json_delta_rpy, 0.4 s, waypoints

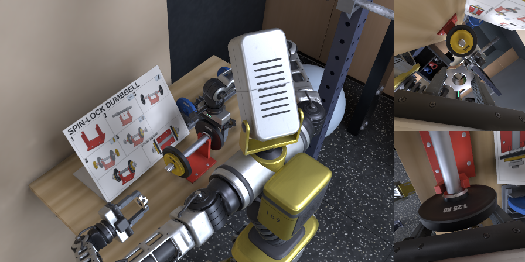R 346 -130 94, 0 0 -100, 100 4 0, 90. L 291 256 124, 4 -100 0, 56 2 83, 51. Base. Camera -318 631 1228, 47 -48 -75, -71 -70 0

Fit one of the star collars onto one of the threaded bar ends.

{"right": {"position": {"x": -0.4, "y": 0.1, "z": 0.6}, "rotation": {"roll": 0.0, "pitch": 0.0, "yaw": 0.1}, "grip": 0.98}, "left": {"position": {"x": -0.2, "y": 0.2, "z": 0.3}, "rotation": {"roll": -0.1, "pitch": 0.0, "yaw": 0.0}, "grip": 0.37}}
